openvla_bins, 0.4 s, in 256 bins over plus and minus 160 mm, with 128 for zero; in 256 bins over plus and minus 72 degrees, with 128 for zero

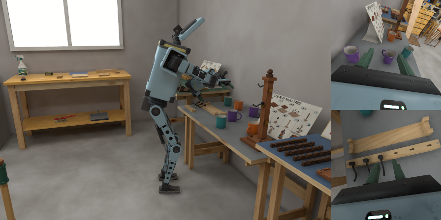R 345 -93 2360, 57 71 41, 30 28 -91, 35. L 560 -198 2198, 29 56 -78, -95 8 -29, 66. Base. Camera 706, 0 -96 -29

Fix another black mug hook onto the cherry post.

135 142 150 128 129 128 82 128 128 128 128 128 128 153 128 128 128
